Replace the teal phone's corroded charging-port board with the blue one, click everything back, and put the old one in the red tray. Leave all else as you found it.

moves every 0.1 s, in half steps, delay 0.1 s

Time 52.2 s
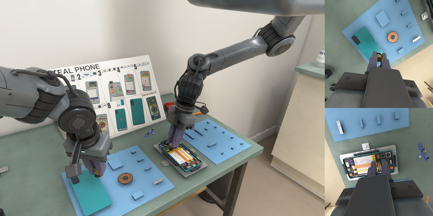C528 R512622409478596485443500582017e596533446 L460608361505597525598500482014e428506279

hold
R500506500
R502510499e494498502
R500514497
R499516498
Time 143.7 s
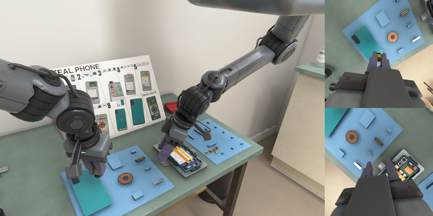C528 R501620393459591503510502599041e595539437 L460608360505597526599500483014e419499288

R461498511499560498500
R464500511500560497500
R461500511500560497500
R461504508500556497500
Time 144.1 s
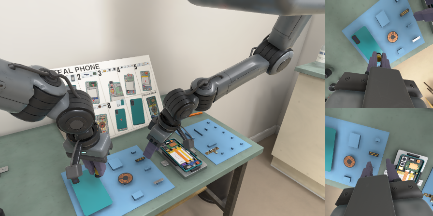C528 R491620396468592522559502581041e585545424 L460608360505597526599500483014e419499288

R463510507500550497500
R469516508502532499500
R476518505500516500500
R490512503500506500500
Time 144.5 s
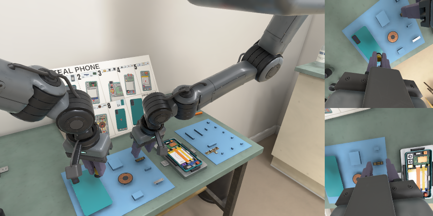C528 R484622398478593530581500559041e575547416 L460608360505597526599500483014e419499288

hold
R500500500
hold
hold
hold
